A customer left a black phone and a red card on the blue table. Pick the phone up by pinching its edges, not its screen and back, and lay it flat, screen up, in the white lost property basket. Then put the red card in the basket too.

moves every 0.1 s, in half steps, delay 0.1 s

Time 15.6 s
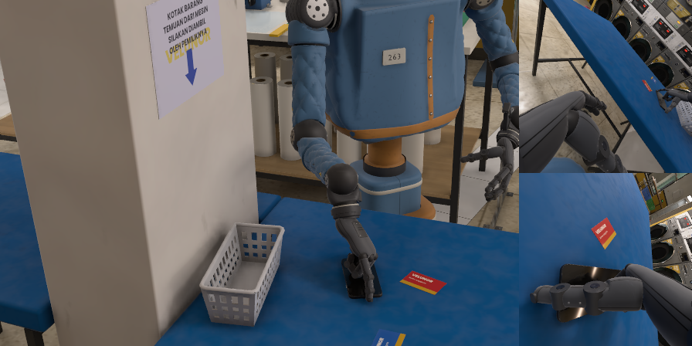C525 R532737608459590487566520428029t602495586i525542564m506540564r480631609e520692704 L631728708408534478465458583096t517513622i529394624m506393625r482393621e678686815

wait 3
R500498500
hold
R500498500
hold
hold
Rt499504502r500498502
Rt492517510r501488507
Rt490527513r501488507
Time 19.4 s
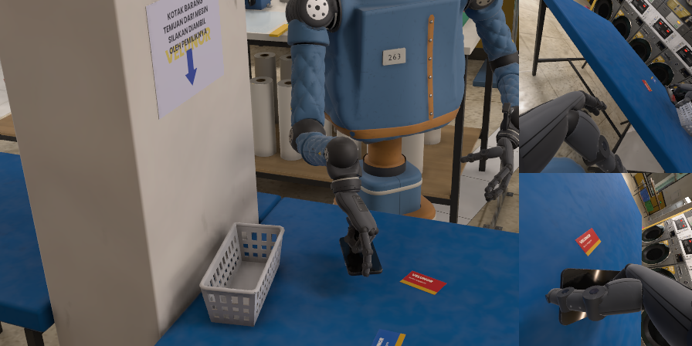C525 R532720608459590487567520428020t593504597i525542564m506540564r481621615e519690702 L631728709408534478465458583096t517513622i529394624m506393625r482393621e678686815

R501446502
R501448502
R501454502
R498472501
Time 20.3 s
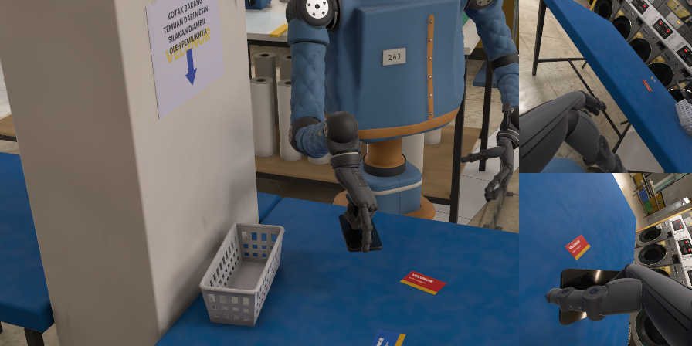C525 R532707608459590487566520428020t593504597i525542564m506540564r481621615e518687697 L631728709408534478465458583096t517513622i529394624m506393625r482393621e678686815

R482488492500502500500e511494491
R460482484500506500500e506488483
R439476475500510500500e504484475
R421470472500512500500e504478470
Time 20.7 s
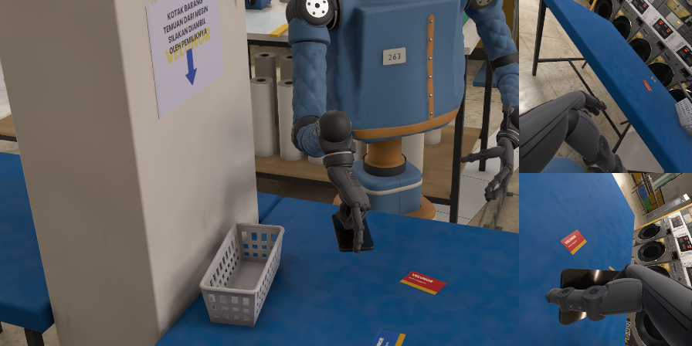C525 R526704605458590488564520426020t593504597i525542564m506540564r481621615e520686695 L631728709408534478465458583096t517513622i529394624m506393625r482393621e678686815

R406468473500514500500e503474466
R392472477500516500500e503472466
R385478485502516499500e503472466
R386484494500516500500e503472468
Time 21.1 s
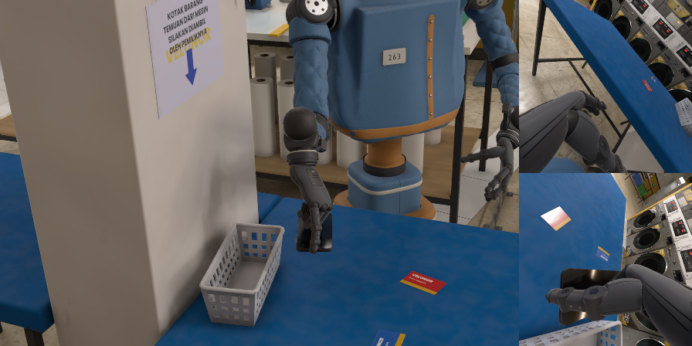C525 R504699599458590493556520419020t593504597i525542564m506540564r481621615e520681689 L631728708408534478465458583096t517513622i529394624m506393625r482393621e678686815

R392494505500514500500e504474475
R403504512500512500500e504478479
R418512517500512500500e507484484
R433520520501508502500e509488488
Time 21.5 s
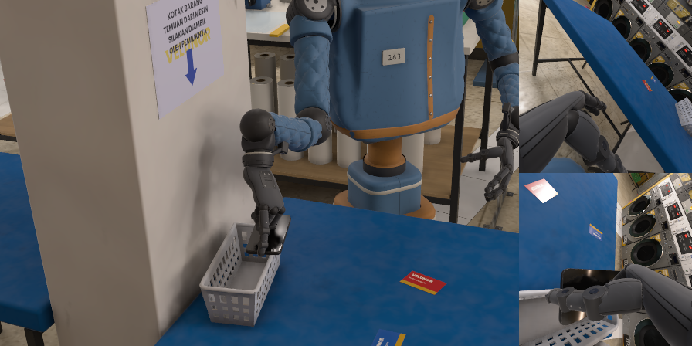C525 R481700600459591498547520414020t593504597i525542564m506540564r481621615e521676683 L630728709408534478465458583096t517513622i529394624m506393625r482393621e678686815

R449520520501506502500e511490491
R464520521e510492494
R477514516e510494497
R488510511e508496498
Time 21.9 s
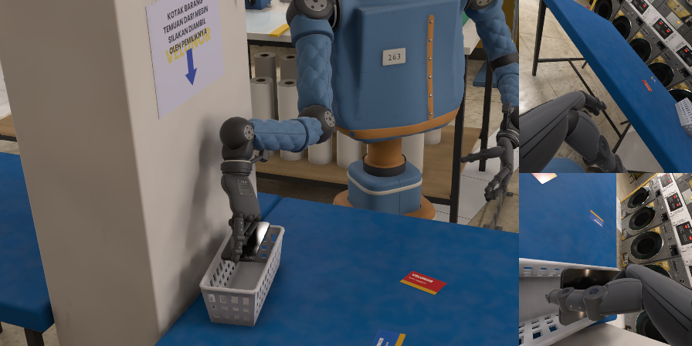C525 R471705604458591500544521413020t593504597i525542564m506540564r481621615e522673681 L631728708408534478465458583096t517513622i529394624m506393625r482393621e678686815

hold
R499496503
hold
hold
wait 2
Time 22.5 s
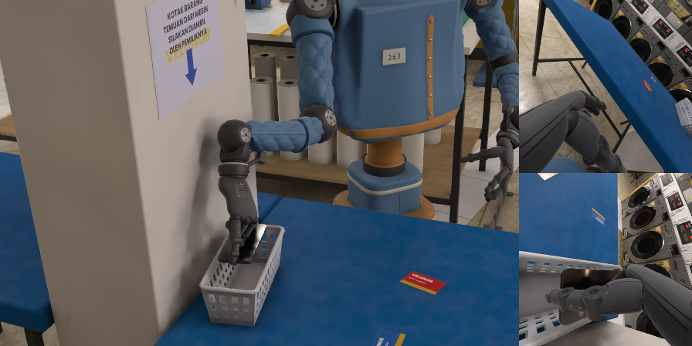C525 R470706605458591500544521413020t593504597i525542564m506540564r481621615e523673680 L630728708408534478465458583096t517513622i529394624m506393625r482393621e678686815

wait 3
R502516503
R502540503
R502556503
R499558503
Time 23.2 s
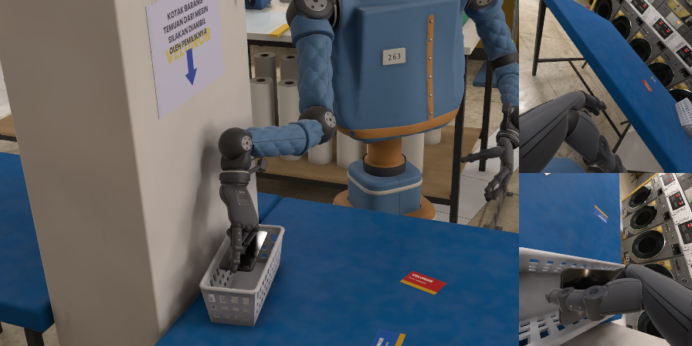C525 R470712605458591501544521413020t593504597i525542564m506540564r481621615e523674682 L631728708408534478465458583096t517513622i529394624m506393625r482393621e678686815

R499556503
R500552504
R502546503
R501542502e498504504
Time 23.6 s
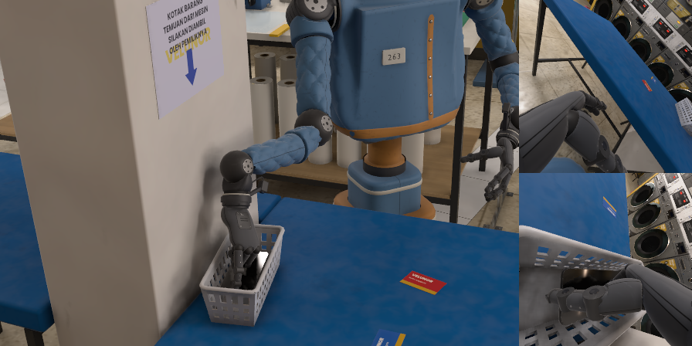C525 R470726605458591501544521413020t593504597i525542564m506540564r481621615e522678685 L630728708408534478465458583096t517513622i529394624m506393625r482393621e678686815

R501534502
R501526502
R499520503
R501514502
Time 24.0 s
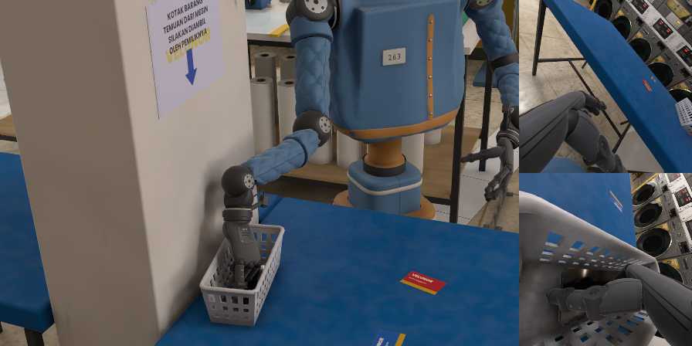C525 R470734605458591501544521413020t593504597i525542564m506540564r481621615e521679686 L631728708408534478465458583096t517513622i529394624m506393625r482393621e678686815

R501506502
hold
hold
Rt506498494r499508495
Rt511496489r499512492
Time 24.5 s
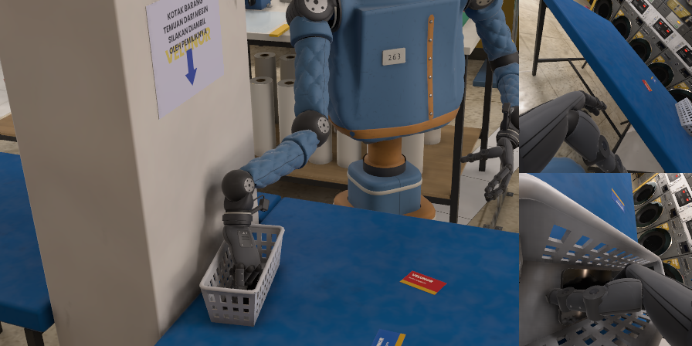C525 R470735605458591500544521413020t593504597i525542564m506540564r481622615e520679686 L631728709408534478465458583096t517513622i529394624m506393625r482393621e678686815

Rt511500490
R501498502t509499491r499508494
R501498502t501493496r500499500
Rt498492500r500497502
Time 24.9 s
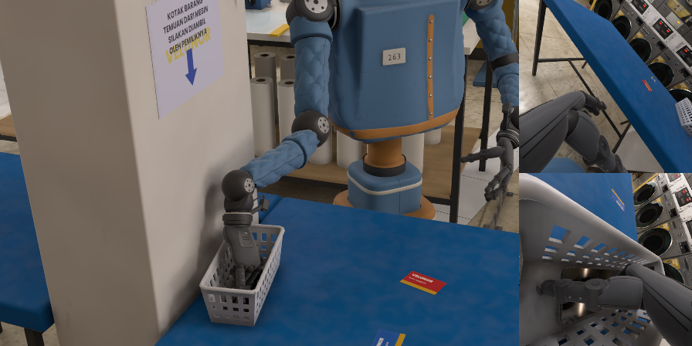C525 R470736605458591500544521413022t605502586i525542564m506540564r479634607e520679686 L631728709408534478465458583096t517513622i529394624m506393625r482393621e678686815

Rt497494502r500496503
Rt498498503
hold
hold
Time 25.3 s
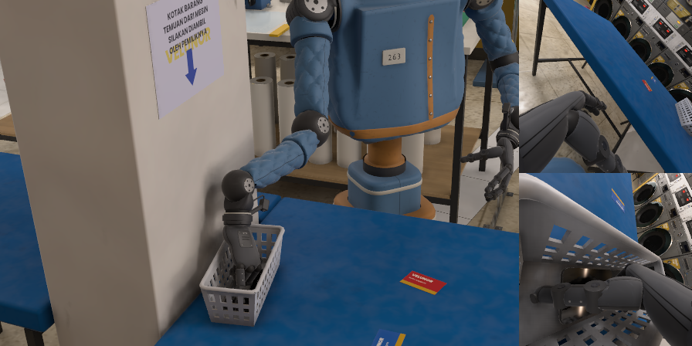C525 R470735605458591500544521413029t602495587i525542564m506540564r480630610e520679686 L631728709408534478465458583096t517513622i529394624m506393625r482393621e678686815

R501482502
R501466502
R501454502
R499446503
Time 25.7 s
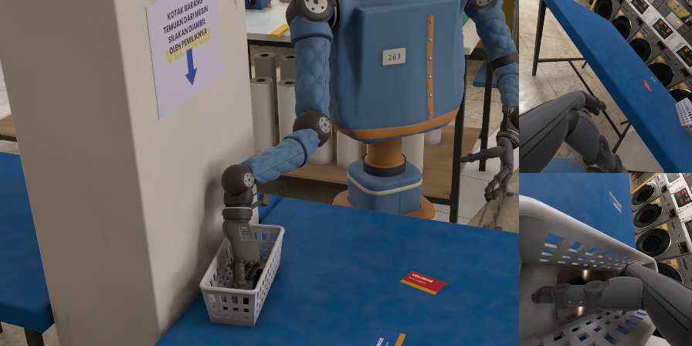C525 R470731605458591500544521413029t601496588i525542564m506540564r480630610e520679686 L631728708408534478465458583096t517513622i529394624m506393625r482393621e678686815

R499434503
R499424503e513482483
R500420500
R500422500
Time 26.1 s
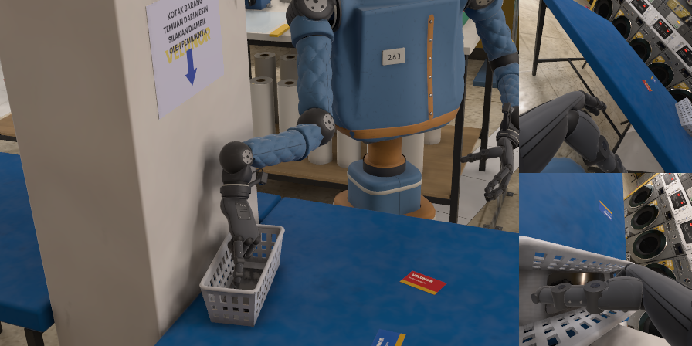C525 R470717605458591500544520413029t601496588i525542564m506540564r480630610e523677684 L631728709408534478465458583096t517513622i529394624m506393625r482393621e678686815

R499426503
R499434503
R499460503
hold
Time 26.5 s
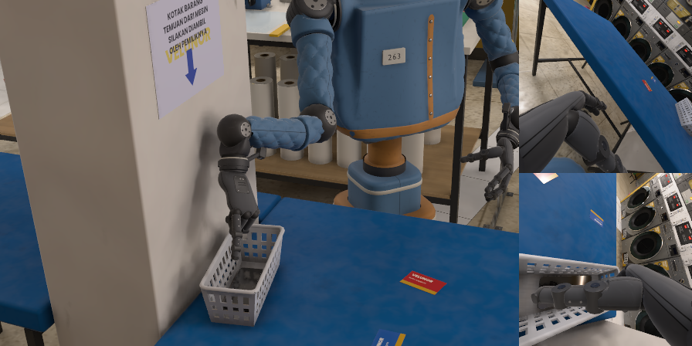C525 R470702605458591500544520413029t601496588i525542564m506540564r480630610e523673680 L631728709408534478465458583096t517513622i529394624m506393625r482393621e678686815

hold
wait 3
Rt498499502i500498504
R501496502t485495513i499496526m500501502r501491505
Rt455490528i500513552m500501505r504455510
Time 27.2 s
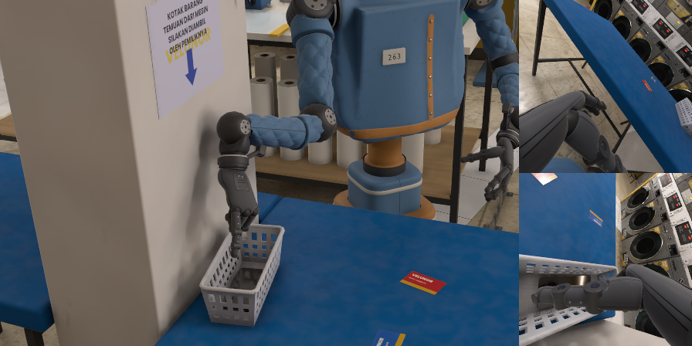C525 R470702605458591500544521413028t600495589i524540566m506540564r480630610e523672680 L631728709408534478465458583096t517513622i529394624m506393625r482393621e678686815

Rt431492530i503551556m500503508r507419487
Rt437496520i505563535m500502507r506424458
Ri505553508m500502505r503455449
Rm500502503
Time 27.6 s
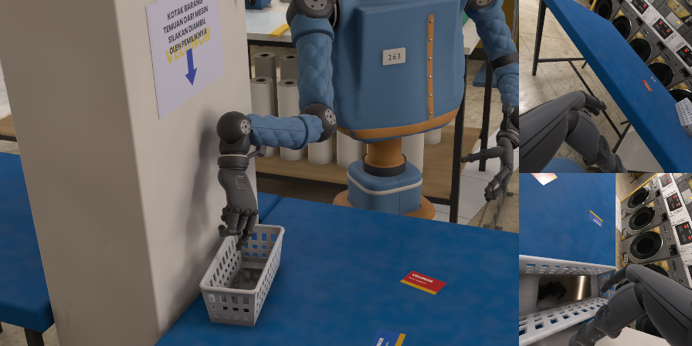C525 R470702605458591500544521413063t531486621i527589627m506542572r487545589e523672680 L631728709408534478465458583096t517513622i529394624m506393625r482393621e678686815

Rt490501500m500501502
Rr500500496
Ri500501500
hold
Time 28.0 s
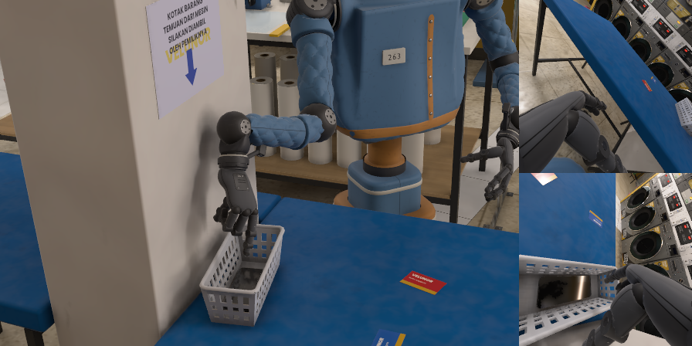C525 R470702605458591500544521413070t518487622i529605623m506544575r487540568e523672680 L631728709408534478465458583096t517513622i529394624m506393625r482393621e678686815

Rr500500499
hold
R513498502498506497500t500513502i499490501
R535498501496514493500t500517500i499484501
R557496499495520487500t500518496i499485499
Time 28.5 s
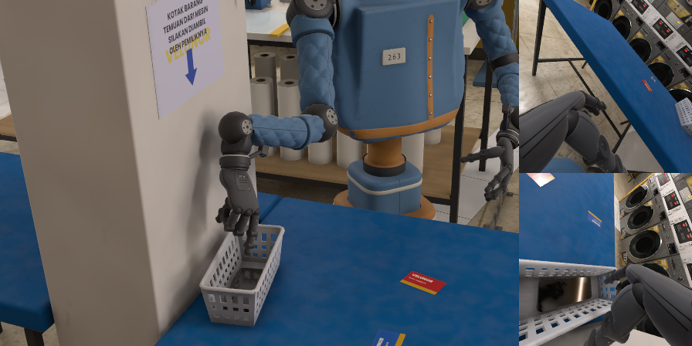C525 R472702605460592501541519411062t517493623i528600625m506544575r487540567e524672680 L630728709408534478465458583096t517513622i529394624m506393625r482393621e678686815

R572496497493526483500t500513491i499488491e565498501
R577498497493530483500t500506493i500494493e572496505
R581498497493530483500t500502495i500496493e569498511
R580498498492532482500t500505499i500496500m500500499r500500499e551510524
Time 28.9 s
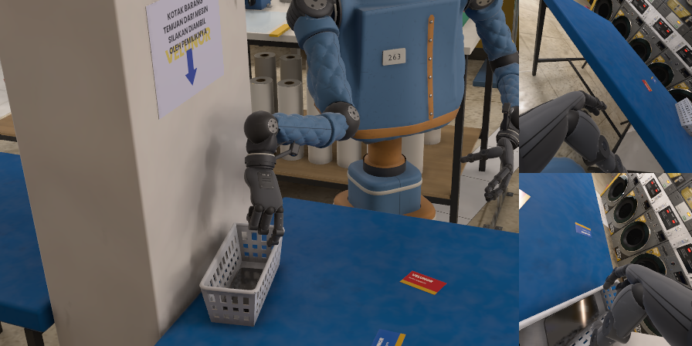C525 R488702604472596503524510404038t517510615i527584618m506544575r487540567e537672681 L631728708408534478465458583096t517513622i529394624m506393625r482393621e678686815

R582498499493532481500t500500499i500499499m500501500r500500501e531524533
R582502499493530481500r500500501e521530536
R582506499491530480500m500500501e518530538
R581508497491530480500i500501499e513530539
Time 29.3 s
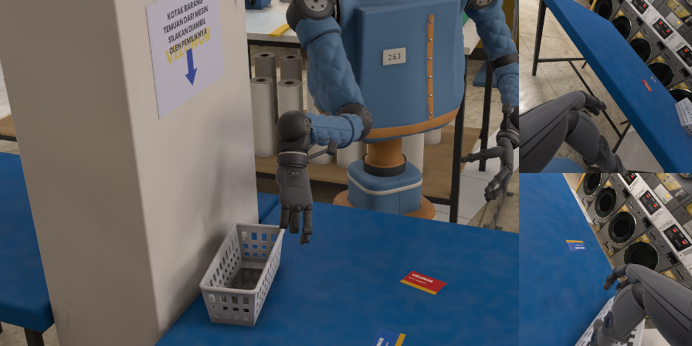C525 R507703603486599503502503400036t517510614i527582616m506544575r487540567e546677688 L631728709408534478465458583096t517513622i529394624m506393625r482393621e678686815

R582510499493530481500r500500499e510526538
R581516500493532481500e509526536
R581520500491532480500e507524535
R581524500491530480500e501522534
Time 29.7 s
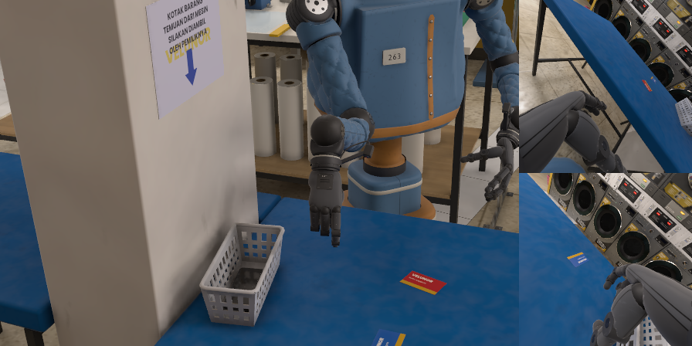C525 R526706603501600498478499402037t517510614i527583616m506544575r487540567e549683696 L631728709408534478465458583096t517513622i529394624m506393625r482393621e678686815

R580526498492530479500e498518529
R581530500492532479500e498516524
R581530500491532480500e499514522
R581532500491530480500e497510515
